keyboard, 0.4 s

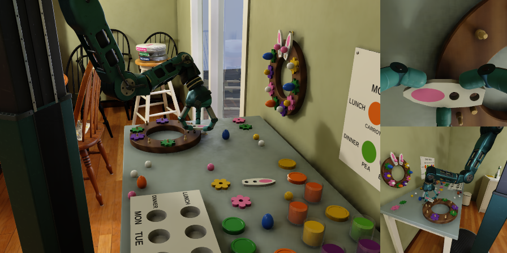R 18 480 1180, -4 100 -3, -84 -2 54, 43, tips 0 -30 137, 25 14 136, -27 15 136. Base. Camera 521, -1 37 93, 100 2 0

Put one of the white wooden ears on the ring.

> f16 s1 x15
